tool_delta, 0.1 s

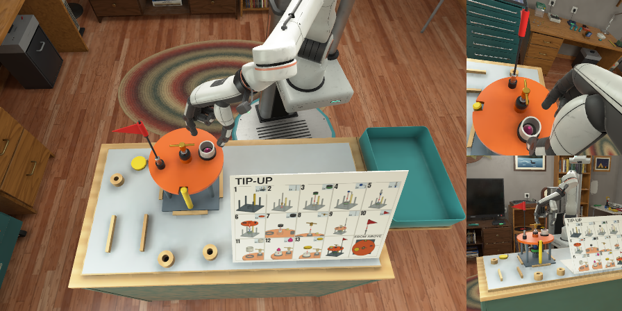R -78 667 441, -12 96 -24, -91 -1 43, 38, tips 22 25 177, 22 108 178, 9 62 106, -14 57 94, -30 56 84. Camera 892, -1 87 49, 100 1 0

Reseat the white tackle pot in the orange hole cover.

R500500501499503502499t500501500i500500500m500500500r500500500l500500500
